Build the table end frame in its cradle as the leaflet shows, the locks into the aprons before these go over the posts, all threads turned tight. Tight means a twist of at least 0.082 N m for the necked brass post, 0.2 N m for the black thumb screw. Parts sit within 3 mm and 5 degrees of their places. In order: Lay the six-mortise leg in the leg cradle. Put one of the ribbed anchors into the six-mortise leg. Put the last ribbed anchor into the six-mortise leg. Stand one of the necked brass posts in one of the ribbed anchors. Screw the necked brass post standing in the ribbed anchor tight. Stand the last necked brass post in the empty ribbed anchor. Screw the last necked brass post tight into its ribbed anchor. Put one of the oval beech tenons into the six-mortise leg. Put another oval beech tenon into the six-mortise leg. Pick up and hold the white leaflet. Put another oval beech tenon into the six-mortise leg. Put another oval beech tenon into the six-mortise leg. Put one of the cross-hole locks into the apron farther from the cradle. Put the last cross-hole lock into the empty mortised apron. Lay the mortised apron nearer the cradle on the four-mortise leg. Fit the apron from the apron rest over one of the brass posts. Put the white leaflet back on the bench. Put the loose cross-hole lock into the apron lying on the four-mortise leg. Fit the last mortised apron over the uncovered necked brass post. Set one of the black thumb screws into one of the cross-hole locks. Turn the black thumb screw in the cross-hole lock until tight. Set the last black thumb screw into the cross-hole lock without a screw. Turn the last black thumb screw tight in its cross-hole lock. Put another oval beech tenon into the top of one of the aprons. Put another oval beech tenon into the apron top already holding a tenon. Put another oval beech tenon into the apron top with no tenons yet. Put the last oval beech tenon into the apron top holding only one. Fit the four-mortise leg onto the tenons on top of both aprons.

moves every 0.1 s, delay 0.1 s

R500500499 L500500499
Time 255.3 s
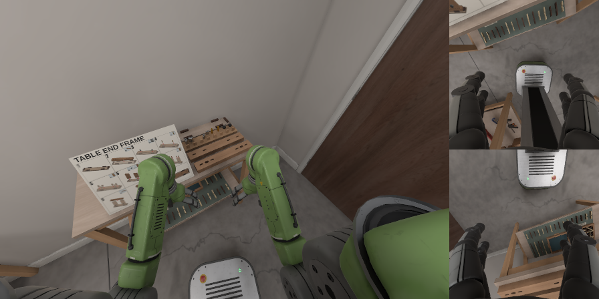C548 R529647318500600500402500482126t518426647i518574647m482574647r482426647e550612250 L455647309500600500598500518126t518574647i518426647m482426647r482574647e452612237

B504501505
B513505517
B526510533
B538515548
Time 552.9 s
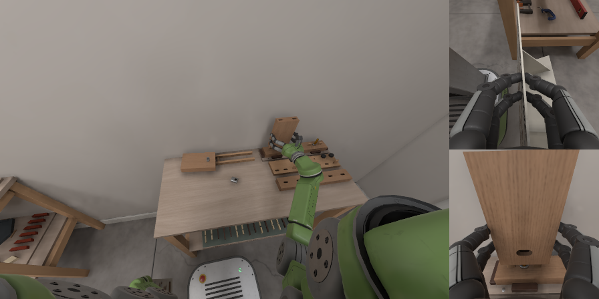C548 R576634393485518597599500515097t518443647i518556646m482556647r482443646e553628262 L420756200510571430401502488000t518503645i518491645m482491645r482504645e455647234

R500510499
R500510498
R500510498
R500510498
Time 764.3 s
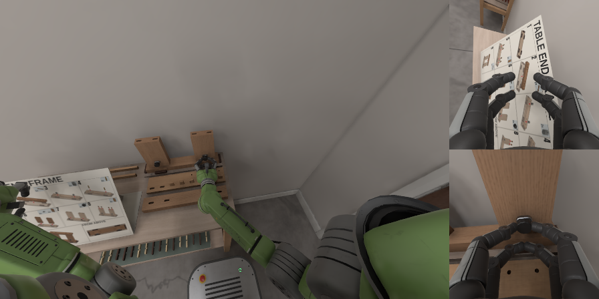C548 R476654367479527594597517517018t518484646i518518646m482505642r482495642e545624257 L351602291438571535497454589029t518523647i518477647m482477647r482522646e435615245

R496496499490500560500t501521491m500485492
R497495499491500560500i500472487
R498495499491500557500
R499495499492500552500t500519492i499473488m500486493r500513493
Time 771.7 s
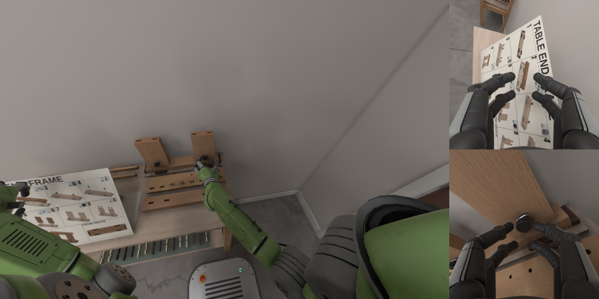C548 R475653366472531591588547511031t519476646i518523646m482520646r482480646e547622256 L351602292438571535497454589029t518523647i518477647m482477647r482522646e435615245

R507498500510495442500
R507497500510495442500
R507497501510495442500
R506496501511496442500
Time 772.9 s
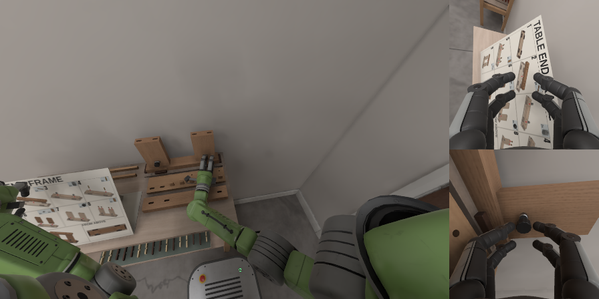C548 R481650368509501600504400500029t519478647i518523646m482523647r482477647e533618265 L352602291438571535497454589029t518523647i518477647m482477647r482522646e435615244

Rt500505500i500496500m500495500r500505500
Rt500505500i500496500m500495500r500505500
Rt500501500i500496500m500495500r500505500
R502499499500500500500i500499500m500496500r500504500
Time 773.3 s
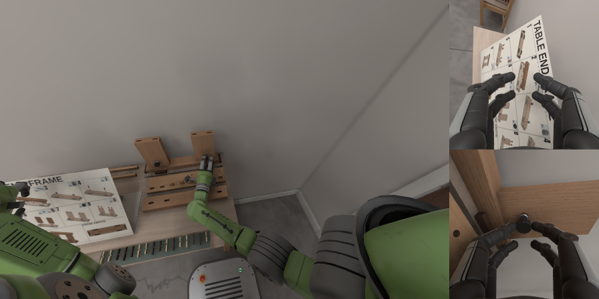C548 R481650368509501600505400501023t519481647i518520647m482518647r482482647e533618265 L352602292438571535497454589029t518523647i518477647m482477647r482522646e435615245

Rt500512495i500485494m500485494r500515494
Rt500524489i500470486m500472485r500529485
Rt500530485i500462478m500466478r500535478
R501500499499500504500t500527486i500464480m500476485r500524485
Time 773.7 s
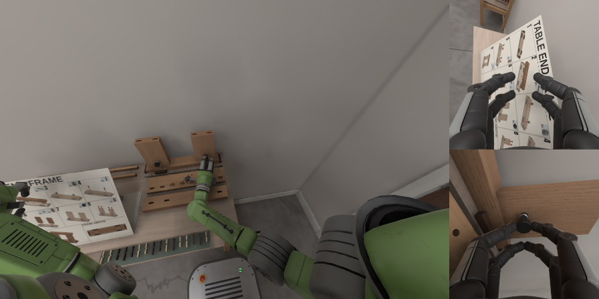C548 R481650368509501600505400501019t519483646i518518646m482506642r482495642e533618264 L352602291438571535497454589029t518523647i518477647m482477647r482522646e435615244

R500502500496500524500t500526487i500465481m500478487r500522487
R499504500493500546500t500525488i500466482m500479488r500520488
R498505499491500558500t500524489i500467483m500480489r500519489
R497505499490500560500t500523489i500468484m500481490
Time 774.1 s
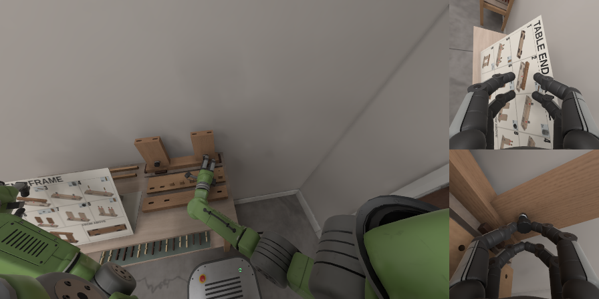C548 R481652368506512599546411508018t519484646i518518646m482505642r482495642e535618264 L352602291438571535497454589029t518523647i518477647m482477647r482522646e435615245

R496503499490500560500t500523490i500469485r500518490
R495502499490500560500t500522490m500482490
R494501499490500560500i500470486m500483491r500517491
R494500499490500560500t500521491i500471486r500516491
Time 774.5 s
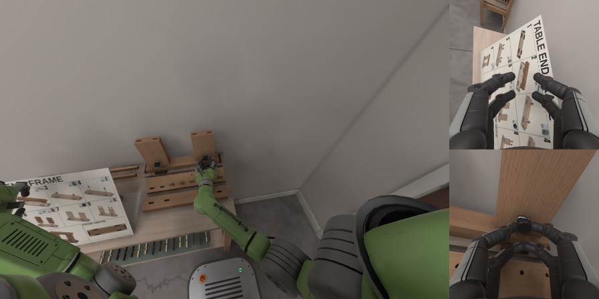C548 R478654368489526596596478517018t519484646i518518646m482505642r482495642e541620260 L351602292438571535497454589029t518523647i518477647m482477647r482522646e435615245

R495499499490500560500m500484492
R495497499490500560500t500520491i500472487m500485492r500515492
R496496499490500560500
R496495499490500560500t500519492i500473488m500486493r500514493
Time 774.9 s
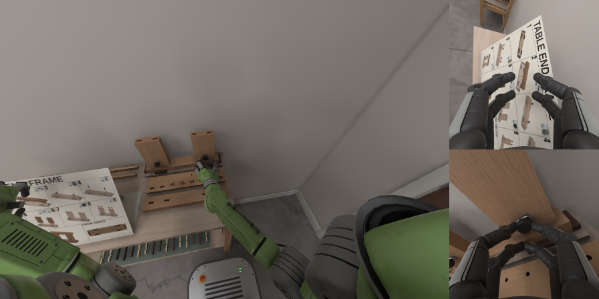C548 R474653367468521592579560513018t519484646i518518646m482506642r482495642e547626255 L351602292438571535497454589029t518523647i518477647m482477647r482522646e435615245

R498495500491500557500i500474488
R499495500491501553500t500518492m500487493r500513493
R499496500493500538500
R500499500497500518500i500475489m500487494
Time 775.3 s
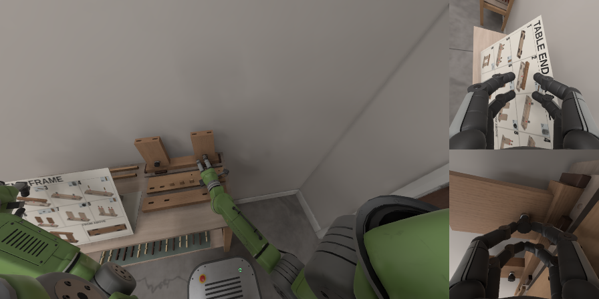C548 R473650367458505591513599501019t519483646i518518646m482506642r482495642e550638253 L351602292438571535497454589029t518523647i518477647m482477647r482522646e435615245

hold
hold
Rt500517493i500476490m500488494r500512494
R500501499500500499500t500508497i500488496m500494497r500506497
R500501499500500497500t500499500i500500501m500499500r500501500
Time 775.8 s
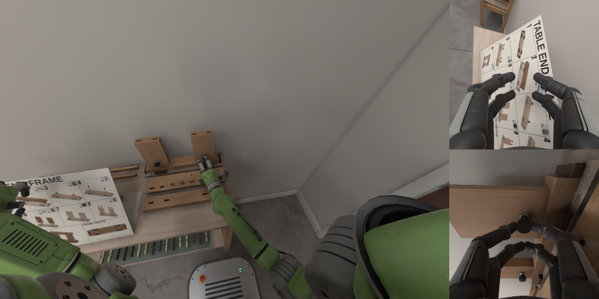C548 R473650367457502590505600500019t519483646i518518646m482506642r482495642e550641252 L351602292438571535497454589029t518523647i518477647m482477647r482522646e435615245

R501502499501500494500i500501500m500501500r500499500
R501502499501500490500t500499500i500502500m500502500r500499500
R501501500501499480500t500499500i500502500m500502500r500498500
R502502500501499469500t500498500i500504500m500503500r500497500
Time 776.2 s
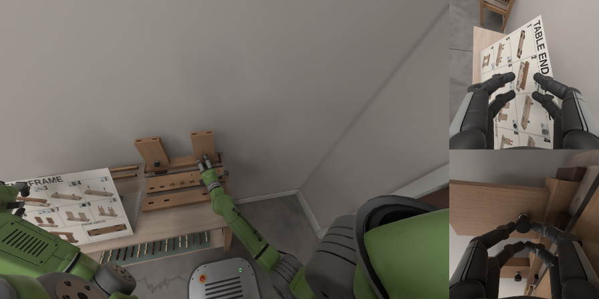C548 R473651366458504591513599501023t519480647i518519646m482508643r482493643e550640252 L351602292438571535497454589029t518523647i518477647m482477647r482522646e435615245

R503502499501499462500t500496499m500510502r500490502
R503503499503498454500i500502500m500511503r500488503
R504503499506497446500m500510503r500489503
R505501500508495442500t500501500m500507502r500493502
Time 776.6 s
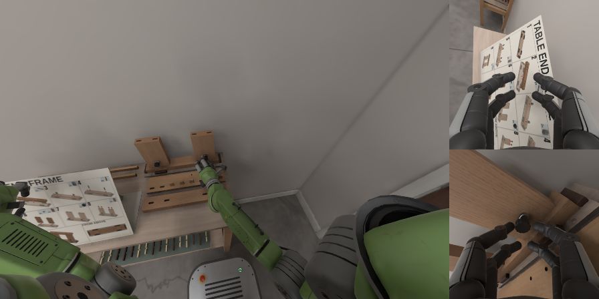C548 R474653367463523590560580505030t519476646i518522646m482515644r482485645e548627254 L351602292438571535497454589029t518523647i518477647m482477647r482522646e435615245

R506501500508495441500r500496501
R507500500508495442500
R508499500509495442500
R507497501510495442500m500501500r500499500
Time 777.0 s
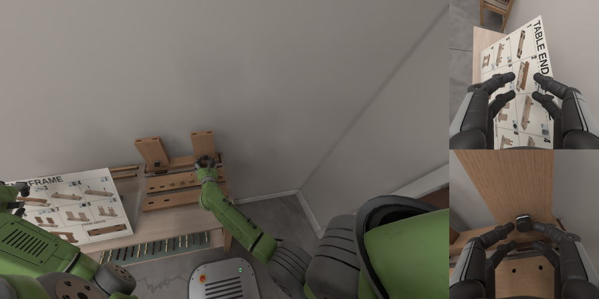C548 R477654367482534592598508516029t519477646i518522646m482522646r482478646e544617258 L351602292438571535497454589029t518523647i518477647m482477647r482522646e435615245

R507496501511495442500
R506495501512496442500
R505495500512496442500
R504494500514497443500
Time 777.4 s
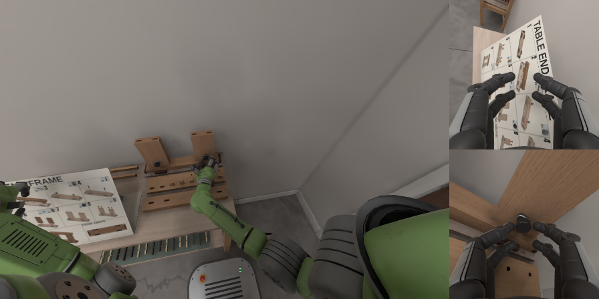C548 R480653368501526597570431517029t519477646i518522646m482523646r482478646e538615262 L352602292438571535497454589029t518523647i518477647m482477647r482522646e435615245

R503495500515498446500
R502496500511499464500
R501498499505500485500
hold
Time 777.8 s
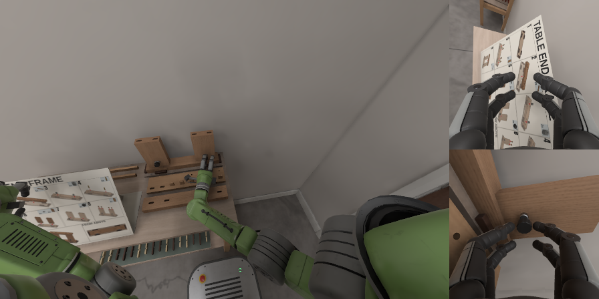C548 R481650368509503600507400502029t519477646i518522646m482523646r482477646e533616265 L352602291438571535497454589029t518523647i518477647m482477647r482522646e435615245

hold
Rt500501500i500498500m500498500r500502500
Rt500504500i500495500m500495500r500505500
R502499499
Rt500504500i500495500m500495500r500505500
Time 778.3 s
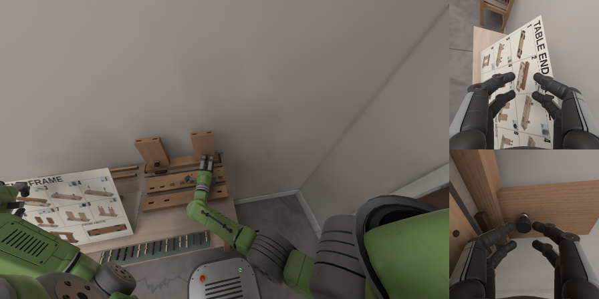C548 R481650368509501600505400501026t519479646i518521646m482521646r482479647e532617265 L351602291438571535497454589029t518523647i518477647m482477647r482522646e435615245

Rt500499500i500501500m500495500r500505500
Rt500509497i500486495m500487495r500513495
R501499500t500520491i500470485m500473486r500527486
Rt500530484i500459475m500464476r500536476
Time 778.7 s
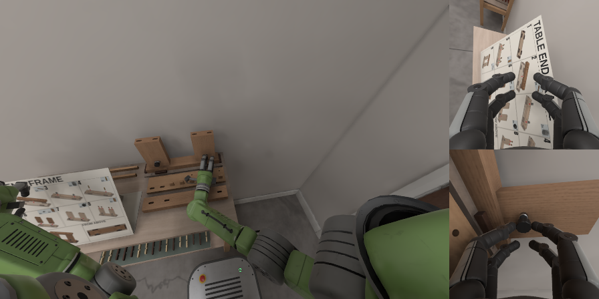C548 R481650368509501600505400501022t519481646i518519647m482514646r482486646e533617265 L352602291438571535497454589029t518523647i518477647m482477647r482522646e435615245

R501499499500500503500t500528485m500473482r500527482
R500502499497500521500t500529485i500460476m500474483r500527483
R499504499493499544500
R498505499491499557500
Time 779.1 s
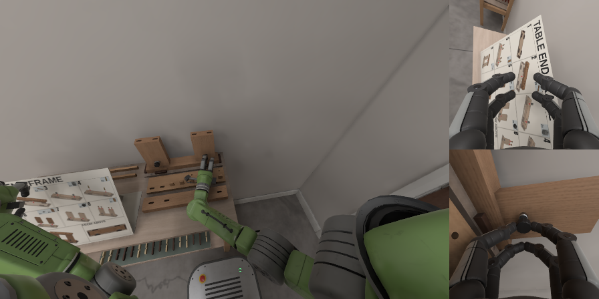C548 R481650368509504600515401502018t519483645i518517646m482505641r482495641e533617265 L352602291438571535497454589029t518523647i518477647m482477647r482522646e435615244

R497505499490500560500
R496504499490500560500
R495502499490500560500
R494501498490500560500
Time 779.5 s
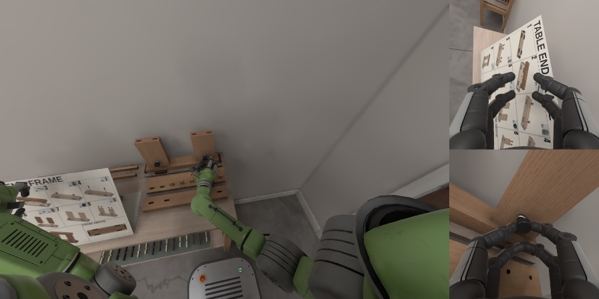C548 R479653368497522598583446515018t519483645i518517646m482505641r482495641e539618261 L351602291438571535497454589029t518523647i518477647m482477647r482522646e435615245

R494500498490500561500
R494498498490500560500
R495497499490500560500t500527486i500460477m500474484r500525484
R496496499490501560500
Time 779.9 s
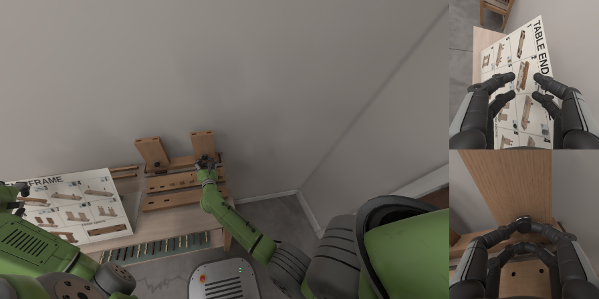C548 R475654367476525594594529516018t519483645i518517646m482505641r482495641e546622257 L351602292438571535497454589029t518523647i518477647m482477647r482522646e435615245

R497495499491501560500
R498495499491500557500
R499495499491500553500
R500495499493500540500t500527487i500461478m500475485
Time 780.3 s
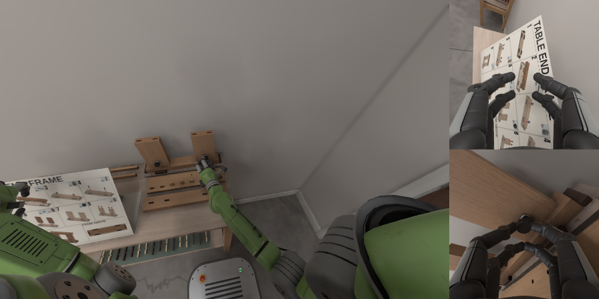C548 R473652367460511591540591507018t519483645i518517646m482505641r482495642e549634253 L351602292439571535497454589029t518523647i518477647m482477647r482522646e435615245

R500498499497500521500
hold
Rt499526487i500462478m500476485r500524485
Ri500463479
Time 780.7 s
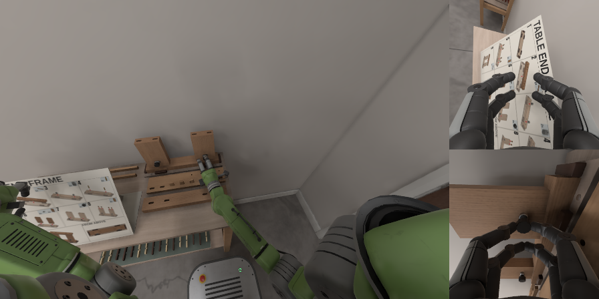C548 R473650367458502591505600500018t519483646i518517646m482505642r482495642e550641252 L351602292438571535497454589029t518523647i518477647m482477647r482522646e435615245

Rt499526488m500477486r500523486
Rt500520491i500472486m500482490r500518490
R501500499500500499500t500507498i500490497m500494497r500506497
R501500499500500497500t500499500i500501500m500501500r500499500
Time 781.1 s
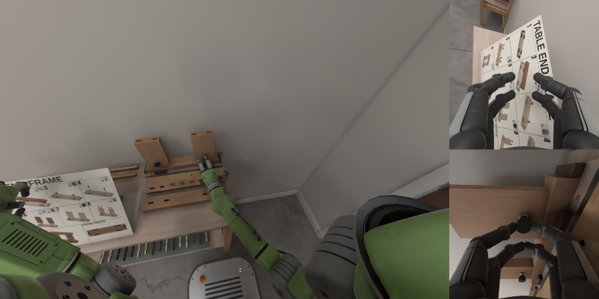C548 R473650367458502591505600500018t518482646i518517646m482505642r482495642e550641252 L351602292438571535497454589029t518523647i518477647m482477647r482522646e435615245

R501500499501500494500t500499500i500501500m500501500
R501500499501500490500t500499500i500502500m500501500r500499500
R502501499501500480500t500498500i500502500m500502500r500499500
R502502499501499468500t500497500i500503500m500502500r500498500
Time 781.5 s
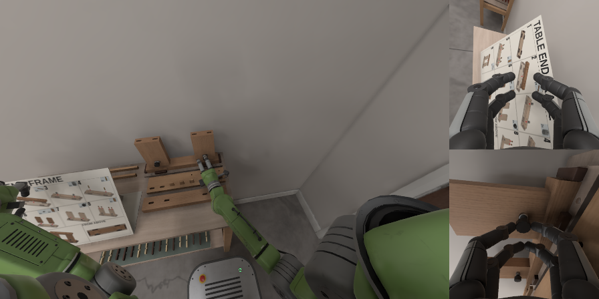C548 R473651367458504591514599501023t518480646i518519646m482507643r482493642e550639252 L351602292438571535497454589029t518523647i518477647m482477647r482522646e435615245

R502502499502498460500m500502500
R504502499504498453500m500502500r500497500
R505502500506497446500t500501500m500509502r500491502
R505502500507496442500t500501500m500511503r500489503e490474510
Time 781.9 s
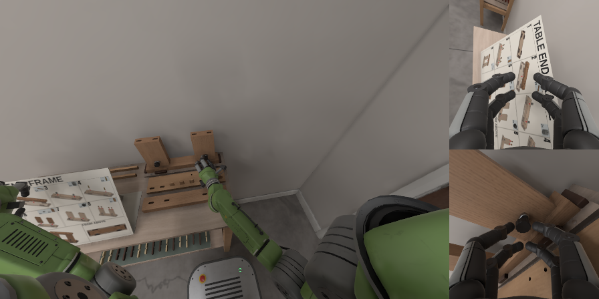C548 R474652367464522591562578506029t518477646i518522646m482509643r482491642e548626254 L351602292438571535497454589029t518523647i518477647m482477647r482522646e435615245

R506500500508495441500i500501500m500510503r500490503 Le497503501
R507499500509495441500m500507502r500493502e488490510
R507499501509495442500t500499500e487496510
R507498501510495442500m500502501e485497510
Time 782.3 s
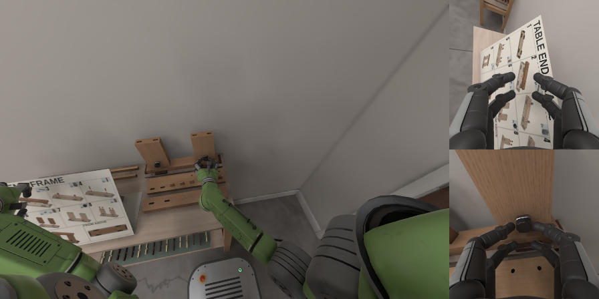C548 R477655367482534592598506517028t518478646i518522647m482520646r482480646e544619258 L351603292438571535497454589029t518523647i518477647m482477647r482522646e434617245

R507496501510495442500r500498501
R506495500511496442500
R505494500512496442500
R504494500514497443500
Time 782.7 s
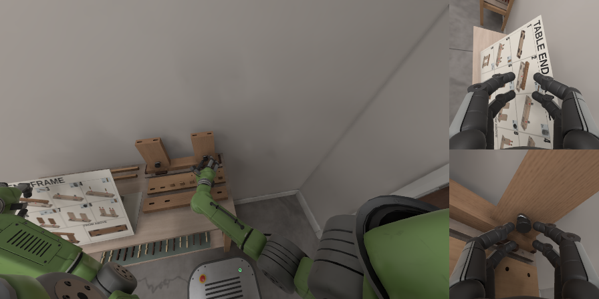C548 R480654368502525597569429517030t518477646i518523647m482522647r482477647e538618262 L351604292438571535497454589029t518523647i518477647m482477647r482522646e434617245

R504495500515498447500
R502496499511499466500
R501498499
hold
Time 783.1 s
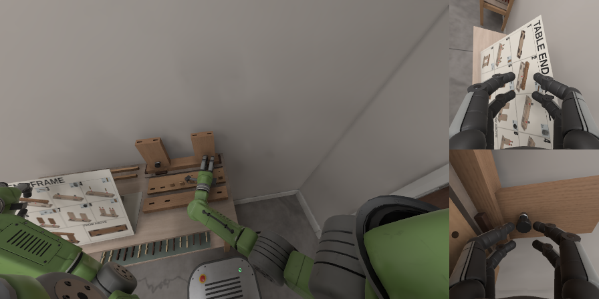C548 R481652368509502600506400502030t518477646i518523647m482522647r482477647e533619264 L352604291438571535497454589029t518523647i518477647m482477647r482522646e435617245

hold
R501499500500500500500t500504500i500495500m500495500r500505500
R501500500
R502500500t500504500i500495500m500495500r500505500
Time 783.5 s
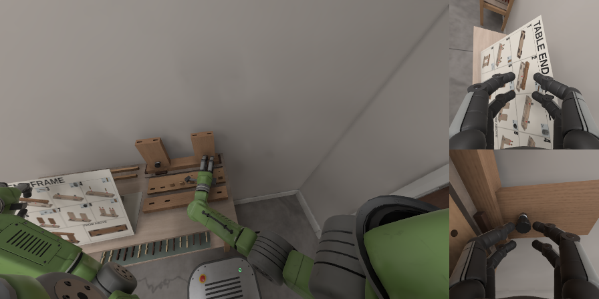C548 R481651368509501600504400501026t518479646i518521647m482520647r482479647e533619265 L352604291438571535497454589029t518523647i518477647m482477647r482522646e434617245

Rt500499500i500495500m500495500r500505500
Rt500509496i500484494m500486494r500515494
Rt500521491i500470485m500472485r500529485
Rt500530485i500460475m500464476r500537476
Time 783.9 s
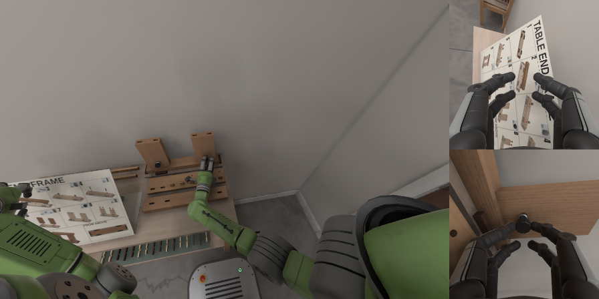C548 R481651368508501600504400501021t518481646i518517647m482510644r482490644e533619265 L352604292438571535497454589029t518523647i518477647m482477647r482522646e435617245

Rm500473482r500527482
R500501499498500513500t500526487i500463478m500476486r500524485
R499503499495499536500t500520492i500470486m500484493r500516492
R498505499492499553500t500513496i500479492m500492498r500508498
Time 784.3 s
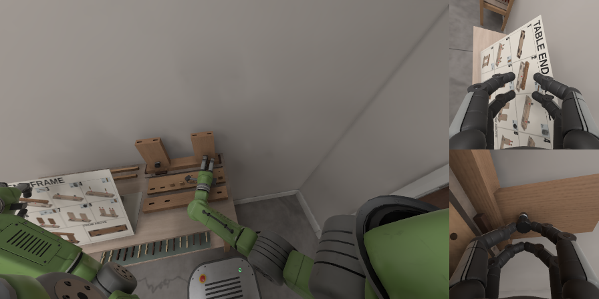C548 R481652368508505600517401503018t518483645i518517646m482505641r482495641e533619264 L352604291438571535497454589029t518523647i518477647m482477647r482522646e434617245

R498505499490500559500t500514495i500478491m500491496r500509496
R496504499490500560500t500517493i500474488m500487493r500513493
R495503499490500560500t500519491i500472486m500485491r500516491
R495502499490500561500t501521491i500470485m500483490r500517490
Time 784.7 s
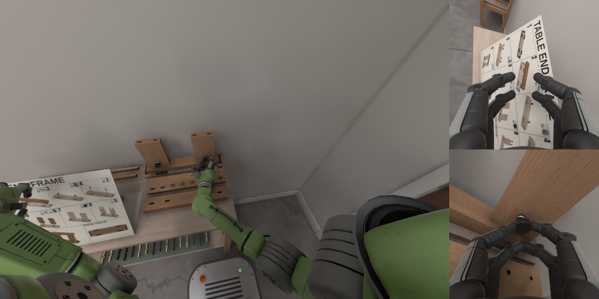C548 R479655368496522598584448515019t518482646i518517646m482505642r482494643e539620261 L351604292438571535497454589029t518523647i518477647m482477647r482522646e434617245

R494500499490500561500t501522490i500468483m500481489r500519489
R494499499490501560500t501524489i500465481m500479487r500522487
R495497499491501560500t500524489
R496496499491500560500i500466482
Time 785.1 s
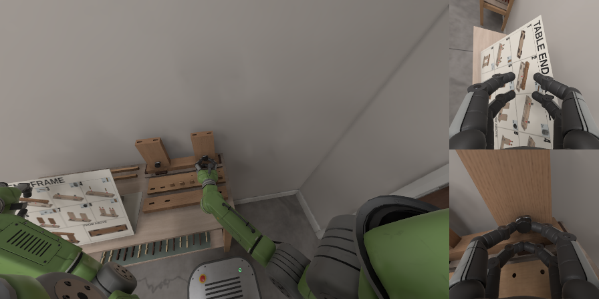C548 R475655368476525594594532516019t519482646i518517646m482505642r482495642e545624257 L351604292438571535497454589029t518523647i518477647m482477647r482522646e434617245

R496495499490500560500t500523489m500480488r500521488
R497494499490500559500
R499494499491501556500
R500495499493500547500i500467483m500480489r500520489
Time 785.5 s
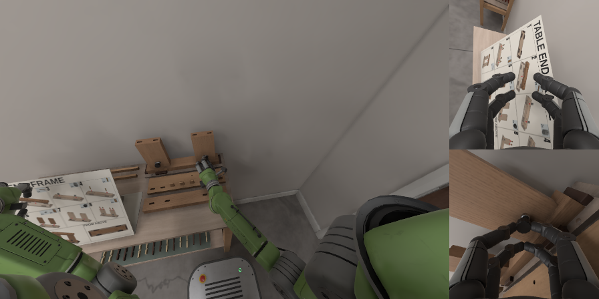C548 R473653367460511591538592506019t518482646i518517646m482505642r482495642e549634254 L351604292439571535497454589029t518523647i518477647m482477647r482522646e434617245

R500496500496500528500
hold
Rt500521490i500468483m500481489r500519489
Rt500519492i500471486m500484491r500516491
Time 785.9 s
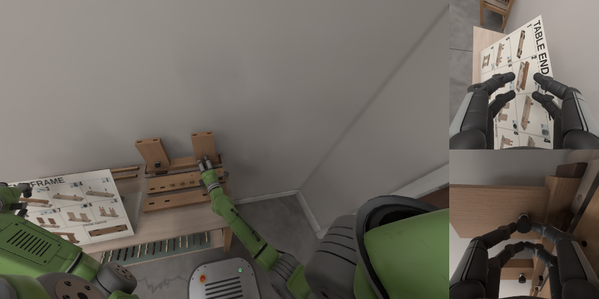C548 R473652367458502591505600500019t518483646i518517646m482505642r482495643e550642253 L351604292438571535497454589029t518523647i518477647m482477647r482522646e434617245

Rt500511496i500482493m500491496r500509496
R502500499500500499500t500503499i500495499m500498499r500502499
R502500499500500497500t500499500i500501500m500501500r500499500
R502500499501500494500t500499500i500501500m500501500
R501501499501500488500t500499500i500501500m500501500r500499500
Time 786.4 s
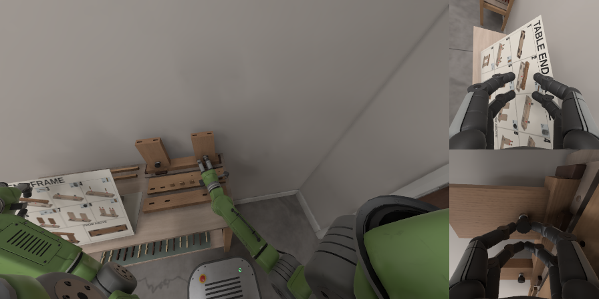C548 R473652367459503591507600501022t518481646i518519647m482506643r482493643e550641253 L351604292438571535497454589029t518523647i518477647m482477647r482522646e434617245

R502502499501499476500t500498500i500502500m500502500r500498500
R502502499501499465500t500497500i500503500m500503500r500497500
R503502499502498457500t500497500
R504503499504497450500m500507501r500493501
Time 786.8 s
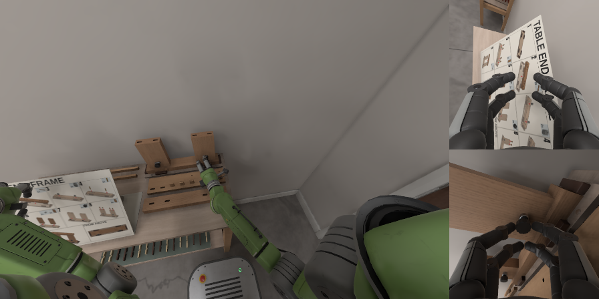C548 R473653367460514591537593502026t518479646i518521647m482508643r482491643e549634253 L351604292438571535497454589029t518523647i518477647m482477647r482522646e434617245

R505503499507496444500t501500500m500510502r500490502
R505502500508495441500t500501500m500510503r500490503
R507500501509495441500m500508502r500492502
R507499500509495442500m500505502
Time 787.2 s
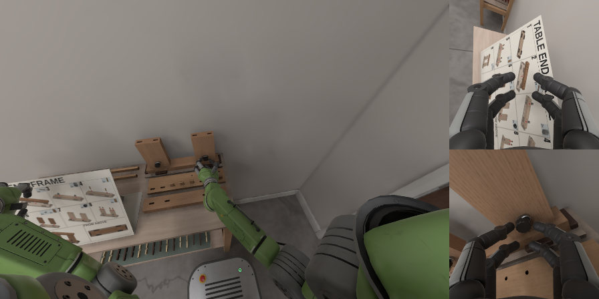C548 R475655367474531591590541512030t519477646i518523647m482517645r482482645e546622256 L351604292438571535497454589029t518523647i518477647m482477647r482522646e434617245

R507498500510495442500e487495509
R507497501510495442500r500499501e487502509
R507497501511496442500m500501500
R506495500512496442500
